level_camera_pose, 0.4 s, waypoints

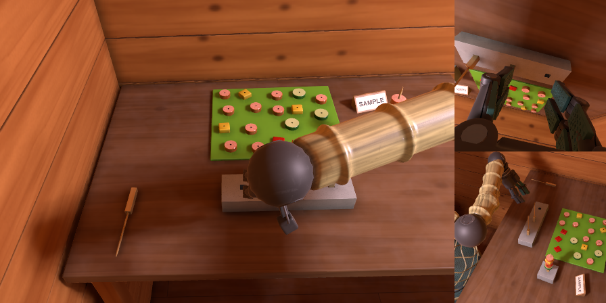R 61 570 458, 2 82 58, -100 0 4, 60. Base. Camera 725, -3 72 69, 100 4 0
R515642365502582558400500504060 B500500500

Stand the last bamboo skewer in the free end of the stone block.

R515643365502582558400500504060 B547505626
